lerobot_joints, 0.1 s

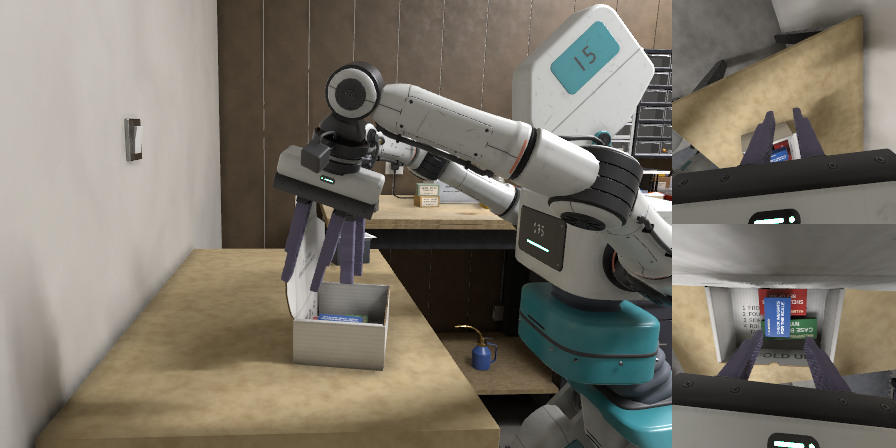R joints 117 0 -100 55 -61 95 -108, 520 22 129, 2 6 -100, -31 -95 -6, 67. L joints 124 36 -110 47 -58 93 -90, 611 309 206, 23 -26 -94, 94 -18 28, 30. Torso joints 195. Base. Camera 603 1004 404, -5 -98 -18, -100 5 2
{"right_j1.pos": 117.1, "right_j2.pos": 0.2, "right_j3.pos": -100.1, "right_j4.pos": 54.9, "right_j5.pos": -61.2, "right_j6.pos": 94.6, "right_j7.pos": -107.8, "right_grip.pos": 52, "left_j1.pos": 124.3, "left_j2.pos": 35.6, "left_j3.pos": -109.6, "left_j4.pos": 47.3, "left_j5.pos": -58.1, "left_j6.pos": 93.1, "left_j7.pos": -90.0, "left_grip.pos": 23, "t1.pos": 195.1, "forward.pos": 0.0, "left.pos": 0.0, "turn_left.pos": 0.0}

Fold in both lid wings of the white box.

{"right_j1.pos": 121.4, "right_j2.pos": 14.5, "right_j3.pos": -99.9, "right_j4.pos": 70.9, "right_j5.pos": -57.7, "right_j6.pos": 88.7, "right_j7.pos": -90.8, "right_grip.pos": 50, "left_j1.pos": 124.5, "left_j2.pos": 33.7, "left_j3.pos": -109.4, "left_j4.pos": 47.1, "left_j5.pos": -57.8, "left_j6.pos": 92.9, "left_j7.pos": -88.3, "left_grip.pos": 23, "t1.pos": 195.1, "forward.pos": 0.2, "left.pos": 0.1, "turn_left.pos": 0.0}
